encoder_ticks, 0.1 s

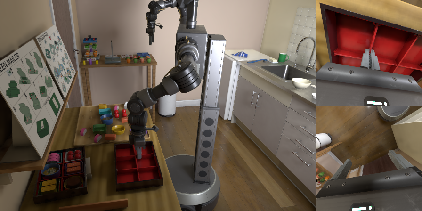R joints -9 127 12 122 -69 30 135, 364 -483 348, 0 0 -100, 0 100 0, 110. L joints 87 94 -120 101 -58 -6 112, 266 634 27, 0 0 -100, -29 96 0, 3. Torso joints 819. Base. Camera 79 1567 753, 9 -90 -43, -99 -11 2
1950,3489,2182,3441,1258,2395,3582,110,3041,3120,683,3193,1393,1985,3322,3,819,0,0,2048

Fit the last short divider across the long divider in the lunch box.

1951,3489,2182,3442,1258,2395,3582,110,3041,3120,684,3194,1392,1985,3322,14,819,0,0,2048
